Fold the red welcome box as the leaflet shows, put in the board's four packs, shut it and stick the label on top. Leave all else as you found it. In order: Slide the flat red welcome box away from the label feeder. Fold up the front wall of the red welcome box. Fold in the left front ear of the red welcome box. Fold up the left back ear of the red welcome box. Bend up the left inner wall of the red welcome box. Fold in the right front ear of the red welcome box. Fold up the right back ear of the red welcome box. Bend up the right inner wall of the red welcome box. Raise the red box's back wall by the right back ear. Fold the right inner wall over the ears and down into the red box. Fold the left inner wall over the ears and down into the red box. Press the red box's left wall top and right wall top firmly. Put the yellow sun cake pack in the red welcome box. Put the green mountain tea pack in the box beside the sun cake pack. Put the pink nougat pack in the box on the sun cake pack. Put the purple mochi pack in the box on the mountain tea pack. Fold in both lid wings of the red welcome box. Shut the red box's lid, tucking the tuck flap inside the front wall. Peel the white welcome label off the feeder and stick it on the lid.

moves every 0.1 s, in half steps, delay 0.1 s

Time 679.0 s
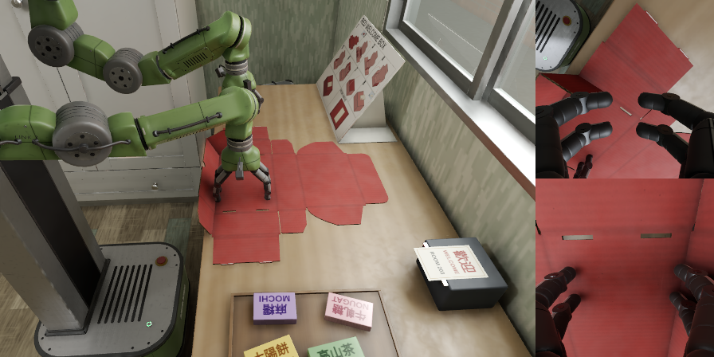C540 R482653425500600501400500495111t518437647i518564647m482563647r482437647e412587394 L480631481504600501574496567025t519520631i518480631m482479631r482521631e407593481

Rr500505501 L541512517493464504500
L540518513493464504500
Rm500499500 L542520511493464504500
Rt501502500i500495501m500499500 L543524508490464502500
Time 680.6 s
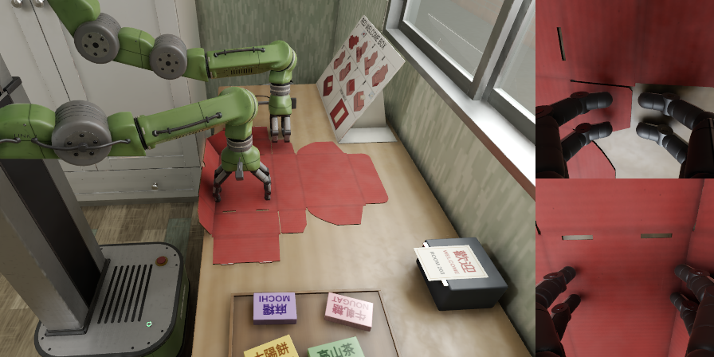C540 R482653425500600501400500495111t519437646i518564646m482564646r482437646e412587394 L508656488501598479495521598025t519520631i518480631m482479631r482521631e432588489

Ri500492503
Rm500499501
L499504496t500501501
Rr500507502 L500504492r500501501
Rm500499501 L499502488
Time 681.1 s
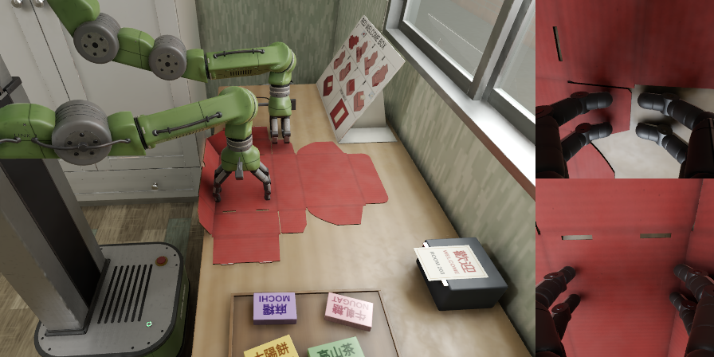C540 R482653425500600500400500495111t519437647i518563647m482563647r482436646e412587394 L508656488501598480495521598024t519520630i518480631m482479631r482520630e432589489

L498502484
L500502484
Rr500507502 L499492488
Ri500492502 L500480490
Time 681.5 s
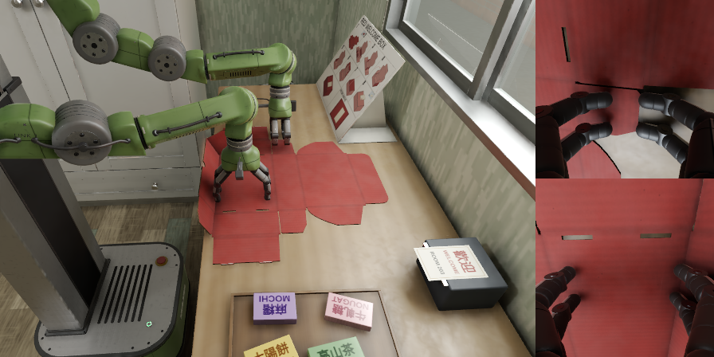C540 R482653425500600500400500495111t519437647i518564647m482563647r482436647e412587394 L509656486501598480495520598026t519521631i518480631m482479631r482521631e432589488

Rr500508502 L501468487r500498500
L502460481t500497499
Rt499502500 L502454467r500497499
L504454454t500495498r500496499
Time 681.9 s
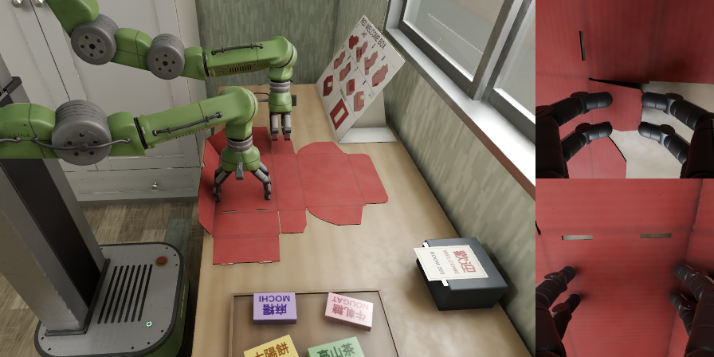C540 R482653425500600500400500495111t519437647i518564647m482563647r482436647e412587394 L508650484501598480495520598028t519524632i518480631m482479631r482523632e431587487

L503462442r500495498
L503474434t500495498i500503499m500503499
Rt500501500i500492502 L504490427t500495499i500506498m500506498r500494498
Ri500492502 L504504429i500506497m500507497r500496499
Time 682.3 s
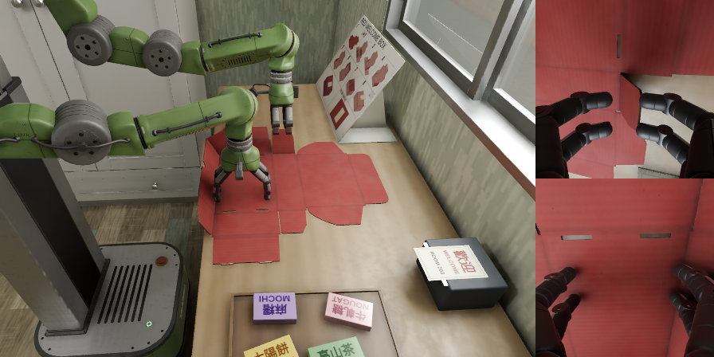C540 R482653425500600501400500495110t518437647i518563647m482563647r482436647e412587394 L509639475502598480495520598024t519520629i518480630m482479630r482519629e432583483

Rr500509501 L505518433t500498501i500505498m500506498r500497500
L504528437r500498500
Rt501501500r500510501 L501538444t500501501i500500501m500500501r500501502
Rr500510502 L501544452t500504502i500493503m500493503r500509505
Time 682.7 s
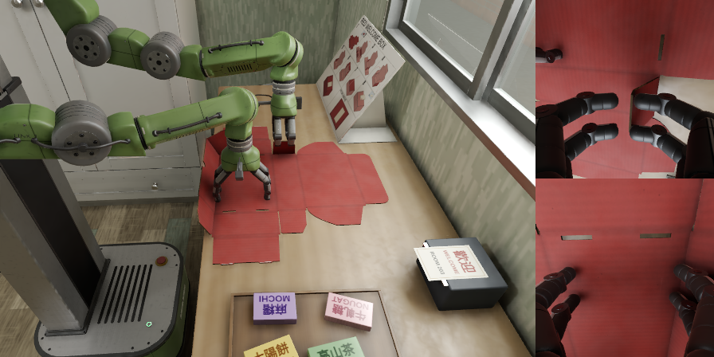C540 R482653425500600501400500495110t518437646i518563646m482563647r482436646e412587394 L510641460501598480495520598014t519516629i518486628m482486628r482513626e433583478

Ri500491502 L502552463r500510506
L502548475r500510505
L501508494r500507503
L500464508m500499500r500504501
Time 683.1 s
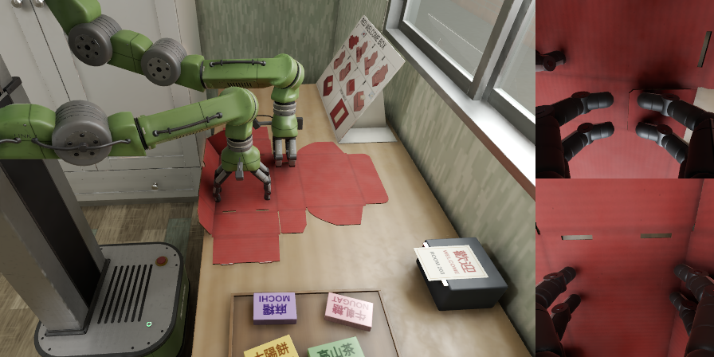C540 R482653425500600501400500495110t518437646i518564646m482563647r482437646e412587394 L510652452501598479495521598023t519520630i518480631m482480631r482521632e434586474

Rm500499500 L499446521
Rt501500501i500490502r500509503 L499450529r500500499
L498452535r500497498
Ri500490503 L498460537r500496498
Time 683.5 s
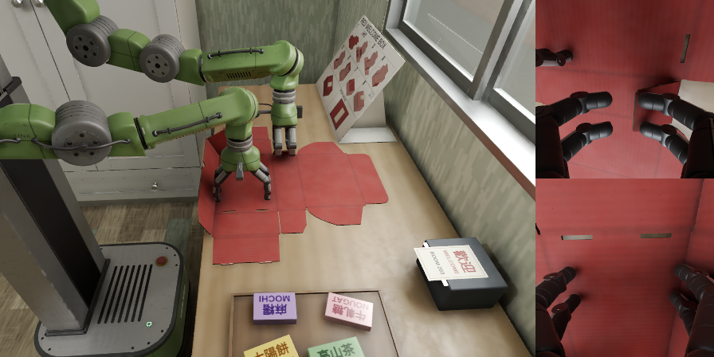C540 R482653425500600501400500495110t518437646i518564646m482563646r482437646e412587394 L510642456502598479495521598025t519520631i518479631m482480631r482525633e433583476

L502476524r500496499
Rm500500501 L502494508
Rr500510502
hold
